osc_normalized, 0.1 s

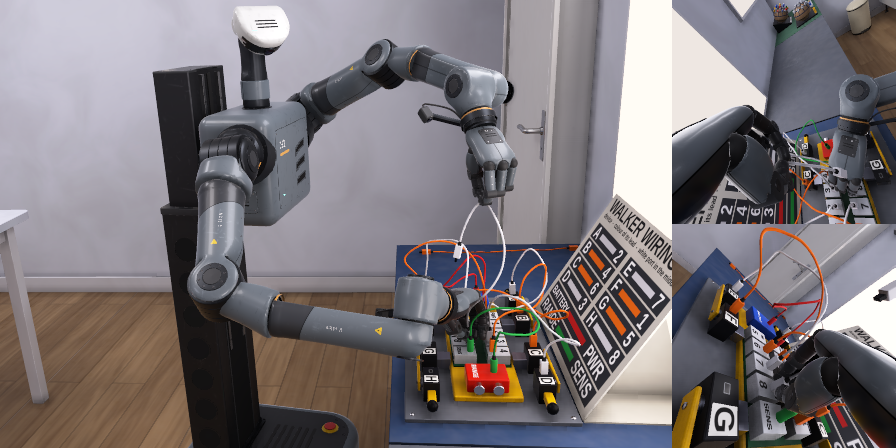R 548 -274 61, 31 30 -90, 24 89 38, 0, tips 15 42 122, 25 61 128, 6 50 124, -13 48 121. L 574 -252 309, -1 1 -100, -52 85 1, 0, tips 17 -39 107, 24 -50 109, 6 -45 63, -14 -43 56. Base. Camera 609 -1359 623, -26 92 -30, 97 26 -5

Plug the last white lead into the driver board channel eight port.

[0.001, -0.002, -0.001, -0.004, -0.002, -0.006, 0.91, -0.006, -0.103, 0.031, 0.009, 0.092, 0.019, 0.000, 0.051, 0.009, -0.007, 0.057, 0.004, 0.000, 0.000, 0.000, 0.000, 0.000, 0.000, 1.00, 0.000, 0.000, 0.000, 0.000, 0.000, 0.000, 0.000, 0.000, 0.000, 0.000, 0.000, 0.000, 0.000, 0.000, 0.000]
